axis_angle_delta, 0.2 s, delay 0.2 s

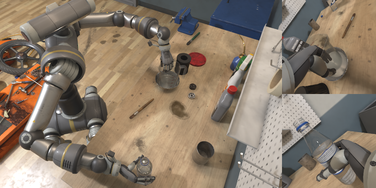R 420 -674 92, 96 21 -17, 21 -98 0, 81, tips 12 -11 103, 18 89 104, 3 89 105, -11 90 102, -24 88 86. L 664 -148 104, -1 12 -99, -5 99 12, 27, tips 13 -20 104, 18 -59 105, 3 -59 105, -10 -59 102, -23 -61 92. Camera 337 -891 919, 15 58 -80, 97 -25 0

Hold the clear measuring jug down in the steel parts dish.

right position: 0.0 0.0 0.0; gripper: 7.2; thumb: 0.0 1.4 0.2; index: 0.0 0.0 0.0; middle: 0.0 -0.9 0.0; ring: 0.0 -0.9 0.0; little: 0.0 -0.6 0.4
left position: 0.0 0.0 0.0; gripper: 1.8; thumb: 0.0 -0.4 0.0; index: 0.0 0.5 0.0; middle: 0.0 0.5 0.0; ring: 0.0 0.5 0.0; little: 0.0 0.5 0.0
